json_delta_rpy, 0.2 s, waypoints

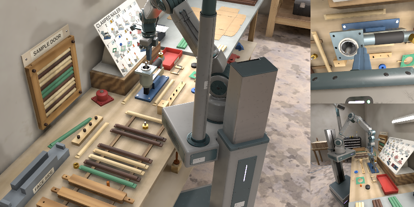R 519 167 209, 1 0 -100, 74 -67 0, 0. Base. Camera -1114 654 1179, 77 -24 -59, -31 -95 -1

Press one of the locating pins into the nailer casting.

{"arm": {"position": {"x": 0.3, "y": -0.1, "z": -0.5}}}
